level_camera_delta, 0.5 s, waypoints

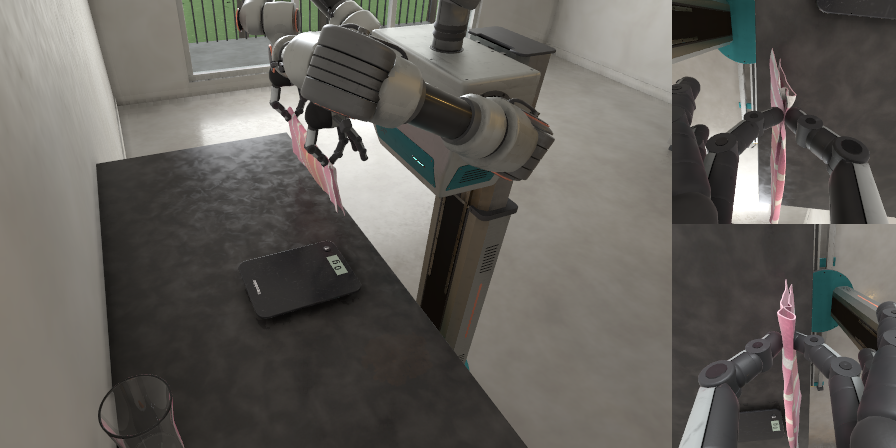R -102 524 1158, 5 100 3, 91 -6 40, 0, tips 0 -9 145, 23 83 143, 0 8 148, -23 78 145. L -3 524 932, 6 100 3, -91 6 -40, 0, tips 0 10 145, 23 -77 146, 0 -8 147, -23 -78 145. Base. Camera 699, 2 60 80, 100 -3 0

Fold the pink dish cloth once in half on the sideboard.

R400500460499500502501t500510495i500500500m500483492r500500500 L400500460500500501500t500490496i500500500m500515494r500500500 B500500500
